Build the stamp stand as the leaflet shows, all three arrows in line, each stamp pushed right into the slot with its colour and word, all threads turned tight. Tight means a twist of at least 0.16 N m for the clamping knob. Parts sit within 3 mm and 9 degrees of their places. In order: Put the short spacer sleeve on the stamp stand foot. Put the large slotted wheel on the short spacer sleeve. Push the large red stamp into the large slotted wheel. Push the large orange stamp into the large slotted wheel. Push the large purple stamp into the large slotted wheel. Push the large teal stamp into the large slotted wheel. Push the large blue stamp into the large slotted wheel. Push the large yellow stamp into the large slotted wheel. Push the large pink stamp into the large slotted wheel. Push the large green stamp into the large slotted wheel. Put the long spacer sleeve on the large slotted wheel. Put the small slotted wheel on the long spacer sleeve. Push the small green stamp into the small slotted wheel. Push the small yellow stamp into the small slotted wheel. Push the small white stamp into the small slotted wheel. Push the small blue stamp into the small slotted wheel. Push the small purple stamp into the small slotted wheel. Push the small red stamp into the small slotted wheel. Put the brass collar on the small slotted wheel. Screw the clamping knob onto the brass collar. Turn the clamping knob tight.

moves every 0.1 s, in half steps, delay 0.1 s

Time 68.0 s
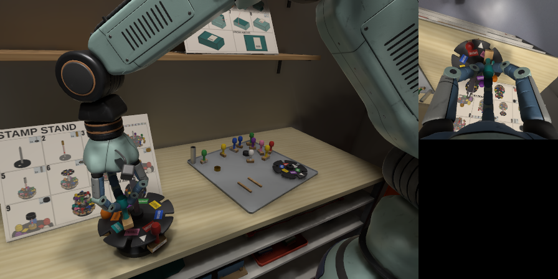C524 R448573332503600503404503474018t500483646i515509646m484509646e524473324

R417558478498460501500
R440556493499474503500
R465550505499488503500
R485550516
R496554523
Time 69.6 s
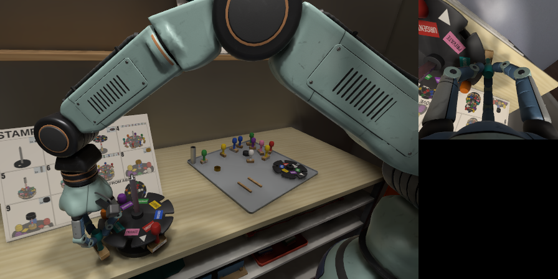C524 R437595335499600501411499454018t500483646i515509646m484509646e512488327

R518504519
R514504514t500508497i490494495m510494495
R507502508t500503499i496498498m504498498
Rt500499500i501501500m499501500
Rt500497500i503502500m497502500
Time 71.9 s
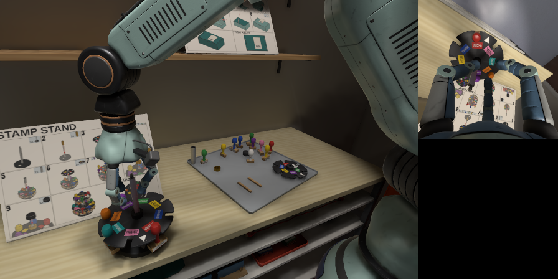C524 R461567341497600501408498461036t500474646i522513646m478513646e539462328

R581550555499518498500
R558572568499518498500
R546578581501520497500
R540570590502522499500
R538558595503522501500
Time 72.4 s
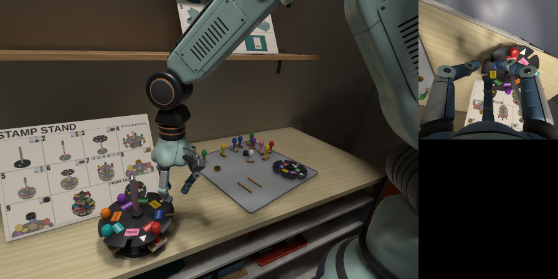C524 R479583359498600502402499478036t500474646i522513646m478513646e541463337

R539550603503524501500
R538540605502524499500
R541532609502524499500
R544524610503524501500
R544516612503524501500
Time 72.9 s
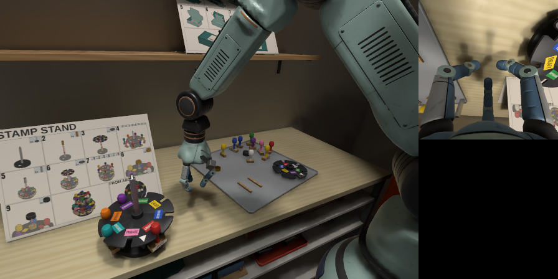C524 R490595388498600503400498501036t500474646i522513646m478513646e540470352

R546510611503524501500
R546506611502524499500
R547502613502524499500
R546502611503524501500
R548498610503522501500
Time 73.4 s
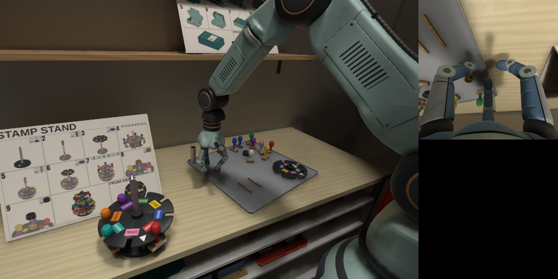C524 R503597419498600504403498524036t500474646i522513646m478513646e545477368

R548496610503522501500
R548496610501522502500
R548496610500520500500
R548494610502518499500
R548494610503518501500
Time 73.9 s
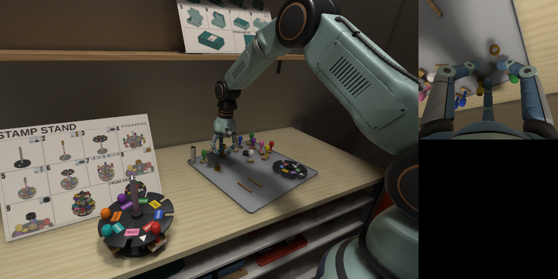C524 R517596449498600504410497543036t500474646i522513646m478513646e552489382

R547494608503516501500
R547494608503514501500
R543494597503512501500
R536496583503510501500
R525500561502506499500
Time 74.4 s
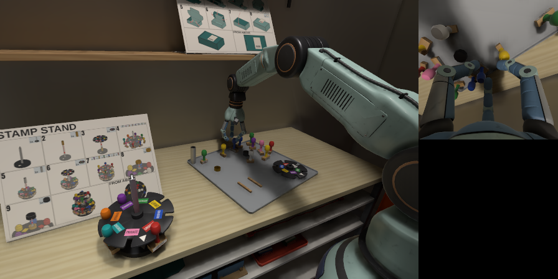C524 R529594477498600505417496555036t500474646i522513646m478513646e558509397

R517504539502504499500
R507502519
hold
hold
R500500500
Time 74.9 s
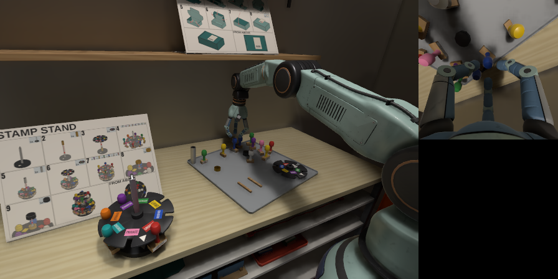C524 R532595485498600505418496557036t500474646i522513646m478513646e559517399

hold
hold
R498516501t500501500i499499500m501500500
R498530501503502501500t500500501i500499500m500501500
R500536500t500503499i496497499m504498499
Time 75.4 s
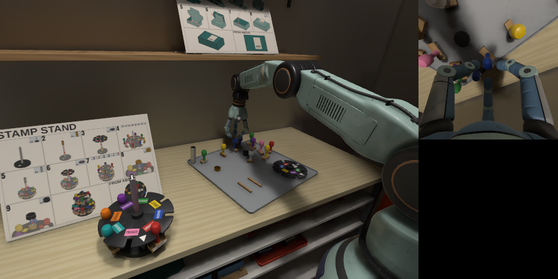C524 R532598485498600506418495558035t500475647i522513646m478513646e559518400

R500530500t500502500i499499500m501499500
R500518500t500505498i495497498m505497498
R500506500t500499500i500501500m499501500
Rt500499501i501501501m499500501
Rt500503501i498499501m501499501
hold
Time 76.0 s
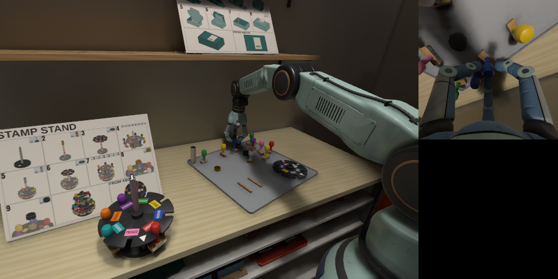C524 R532602485498600507419494558031t500477647i520511646m480512646e559519400

Rt500505500i496498500m504498500
Rt500505500i496498500m504498500
Ri496498500
Rt500501499i499499499m501500499
Rt500505497i493496496m506496497
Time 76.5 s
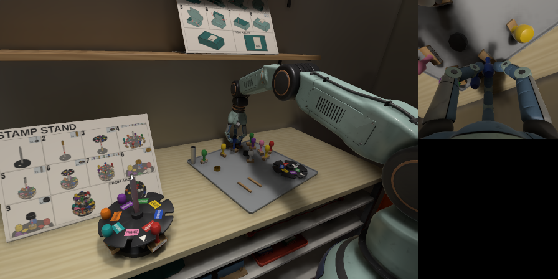C524 R532602485498600507419494558021t500482647i516510647m483510647e559519400

Rt500510495i488493493m512493494
Rt500512494i486491492m515491492
hold
Rt500511495m514492493
hold
hold
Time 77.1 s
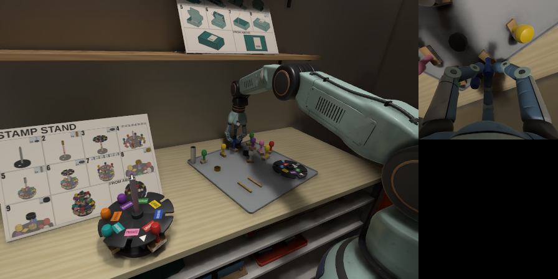C524 R532602485498600507419494558019t500484646i515509646m484509646e559519400

R498492490
R498484477500498500500
R494476455500490500500
R490472433499480498500
R486468413499468498500
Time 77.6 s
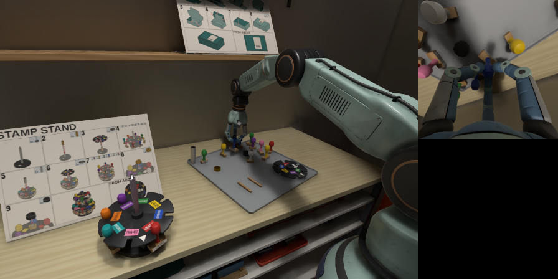C524 R531598475498600507414495551019t500484646i515509646m484509646e558504394

R485466397499460496500
R482466389499452496500
R480470390497446497500
R477472389497442497500
R476476391497440497500
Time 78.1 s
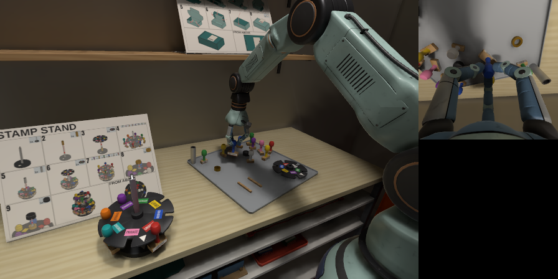C524 R525588443497600505400497501018t500484646i515509646m484509646e557479376

R472478391497436497500
R468480392497434497500
R465484391497432497500
R460488393497430497500
R454494395497430499500
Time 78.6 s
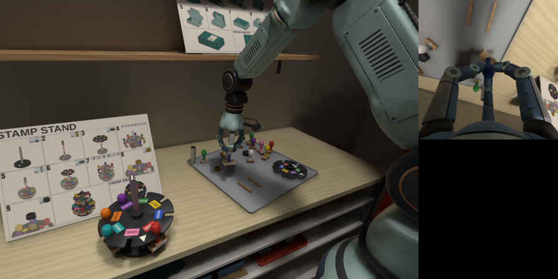C524 R517584416498600503416500445018t500484646i515509646m484509646e555466359

R450498397497430499500
R448500398497432499500
R445504399497432499500i486493493
R443506400496434501500
R443508400496438501500
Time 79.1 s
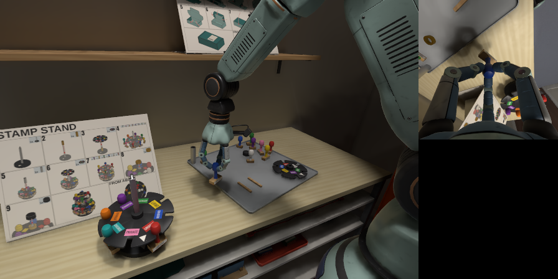C524 R500585385498600499473499404018t500484646i515509646m484509646e551462347

R445508399496442501500
R444510402496446501500
R442516409498452501500
R443522417499460503500
R451526439497470503500
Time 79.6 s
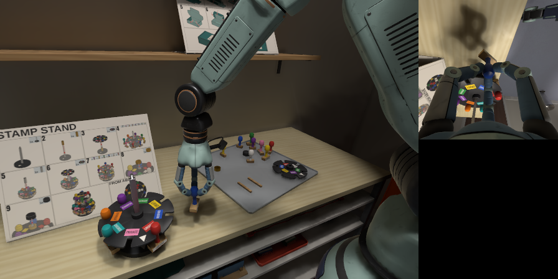C524 R486589361499600498516498401018t500484646i515509646m484509646e542463339

R459528460496478501500
R470526477498486501500
R479520491501492502500
R490510497
R497504499498500501500
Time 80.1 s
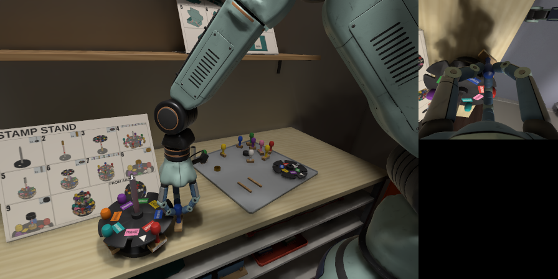C524 R479594355498600497529498404018t500484646i515509646m484509646e535467338

hold
hold
hold
R494498502499498498500
R488498502499496496500
